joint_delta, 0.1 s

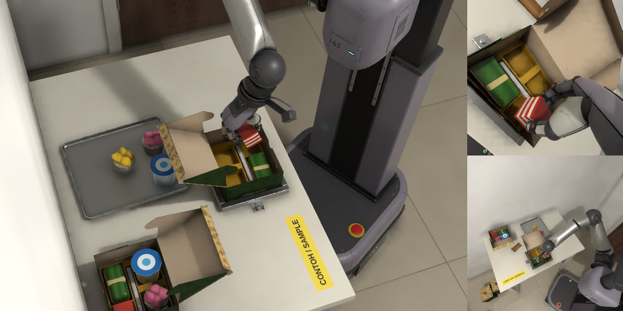R joints 137 22 50 113 112 70 -80, 417 -32 74, -37 9 -93, 79 -49 -36, 27, tips 12 18 105, 20 57 106, 6 58 106, -8 34 55. Torso joints 689. Base. Camera 1173 498 1311, -46 -34 -82, -64 77 4

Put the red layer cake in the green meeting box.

R499494500496502506499485t500504500i500497499m500498499r500500499 B500500500
